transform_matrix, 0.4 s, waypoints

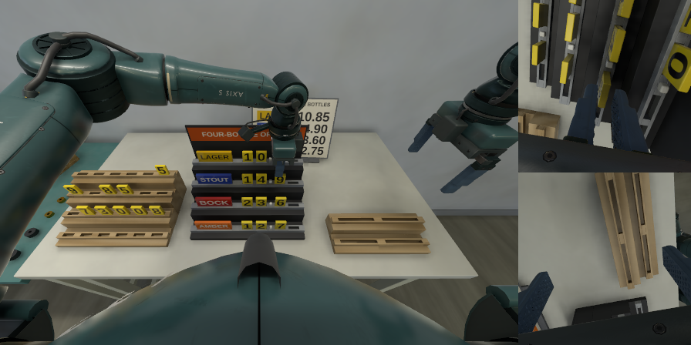R 387 -372 245, 1 -1 -100, -100 0 -1, 110. L 450 -53 165, 0 0 -100, 100 0 0, 16. Base. Head 0 48. Camera 108 0 530, 67 0 -74, 0 -100 0
right matrix: 0.004 -1.000 0.006 0.387 -1.000 -0.004 -0.010 -0.372 0.010 -0.006 -1.000 0.245; gripper: 0.110
left matrix: 0.002 1.000 0.005 0.450 1.000 -0.002 0.001 -0.053 0.001 0.005 -1.000 0.165; gripper: 0.016
base: 0.000 0.000 0.000
head: 0.000 0.836

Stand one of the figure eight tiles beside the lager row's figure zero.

left matrix: 0.001 1.000 0.004 0.432 1.000 -0.001 0.000 0.033 0.000 0.004 -1.000 0.179
